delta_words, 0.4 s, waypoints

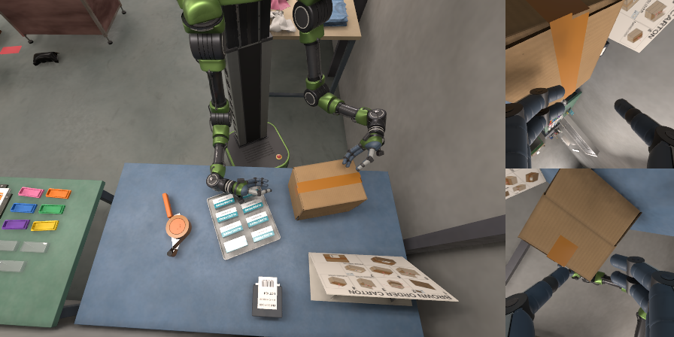R 37 981 364, 98 15 11, -18 65 74, 50, tips 0 -34 146, 12 33 147, -12 33 147. L 386 850 405, -63 38 -68, 23 -74 -63, 60, tips 0 39 145, 12 -38 146, -12 -38 147. Base. Camera 1910, -2 91 42, 100 3 0

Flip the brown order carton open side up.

R right 0 tipaway 0 close 1t500500500i500500500m500500500 L right 0 tipaway 0 open 1t500501500i500500500m500500500 B549554501
